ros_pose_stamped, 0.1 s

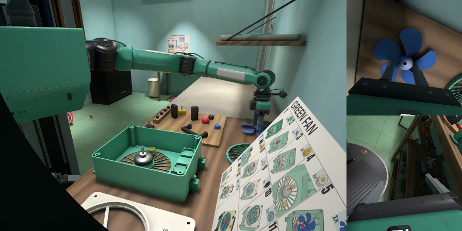R 268 -3 668, -13 81 -57, 60 52 61, 110. L 557 720 784, 1 0 -100, 65 -76 1, 46. Base. Camera 913 -83 1153, -71 60 -37, 65 76 -1
right_pose: {position: {x: 0.2676, y: -0.0029, z: 0.6676}, orientation: {x: -0.251, y: -0.849, z: -0.418, w: 0.203}}
right_gripper: {position: 0.1100}
left_pose: {position: {x: 0.5570, y: 0.7199, z: 0.7844}, orientation: {x: 0.937, y: 0.349, z: 0.004, w: 0.003}}
left_gripper: {position: 0.0462}
base: {forward: 0.0000, left: 0.0000, turn_left: 0.000}

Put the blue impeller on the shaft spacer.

right_pose: {position: {x: 0.2675, y: -0.0028, z: 0.6676}, orientation: {x: -0.251, y: -0.849, z: -0.418, w: 0.203}}
left_pose: {position: {x: 0.5574, y: 0.7199, z: 0.7842}, orientation: {x: 0.937, y: 0.349, z: 0.003, w: 0.004}}
left_gripper: {position: 0.0003}
